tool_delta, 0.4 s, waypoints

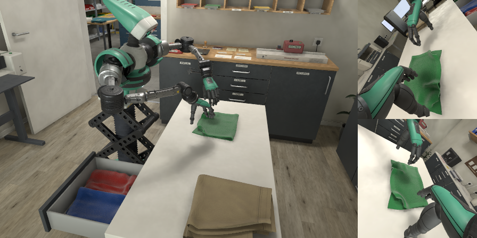R 124 629 1192, 8 100 -2, 80 -5 60, 96, tips 15 -9 124, 21 101 126, 4 104 125, -13 104 122, -28 103 103. L 189 634 1433, 6 100 -1, -29 3 96, 88, tips 15 4 124, 21 -99 125, 4 -98 125, -12 -99 122, -28 -99 105. Base. Camera 1520, 1 47 88, 100 -2 0

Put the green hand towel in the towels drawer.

R499507497500500500500t500499500i500502499m500501500r500500500l500500500 L500502495500500500499t500500500i500500500m500500500r500500500l500501501 B500500500
